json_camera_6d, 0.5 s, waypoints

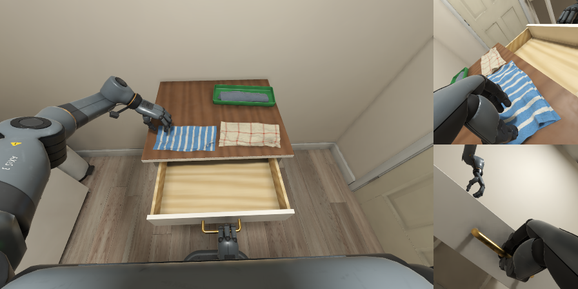R 25 327 661, -1 -24 97, -2 -97 -24, 0, tips 16 44 121, 24 56 124, 6 55 124, -14 61 120. L -250 -72 768, 3 59 81, -100 1 4, 34, tips 17 -22 123, 26 -72 125, 6 -72 125, -15 -72 121. Base. Head -2 54. Camera 1440, 0 -59 -81
{"right": {"position": [0.025, 0.327, 0.661], "rotation": [-1.000, 0.022, -0.007, -0.020, -0.971, -0.238], "gripper": 0.000, "thumb": [0.016, 0.044, 0.121], "index": [0.024, 0.056, 0.124], "middle": [0.006, 0.055, 0.124], "ring": [-0.014, 0.061, 0.120]}, "left": {"position": [-0.250, -0.072, 0.768], "rotation": [-0.016, 0.811, -0.585, -0.999, 0.008, 0.038], "gripper": 0.034, "thumb": [0.017, -0.022, 0.123], "index": [0.026, -0.072, 0.125], "middle": [0.006, -0.072, 0.125], "ring": [-0.015, -0.072, 0.121]}, "base": [0.000, 0.000, 0.000], "head": [-0.029, 0.942]}

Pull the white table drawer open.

{"right": {"position": [0.023, 0.340, 0.647], "rotation": [-1.000, 0.023, -0.008, -0.021, -0.970, -0.243], "gripper": 0.000, "thumb": [0.021, 0.068, 0.109], "index": [0.023, 0.040, 0.117], "middle": [0.006, 0.048, 0.120], "ring": [-0.014, 0.058, 0.119]}, "left": {"position": [-0.250, -0.072, 0.767], "rotation": [-0.016, 0.812, -0.584, -0.999, 0.008, 0.038], "gripper": 0.034, "thumb": [0.017, -0.022, 0.124], "index": [0.026, -0.072, 0.125], "middle": [0.006, -0.072, 0.125], "ring": [-0.015, -0.073, 0.121]}, "base": [0.000, 0.000, 0.000], "head": [-0.031, 0.943]}
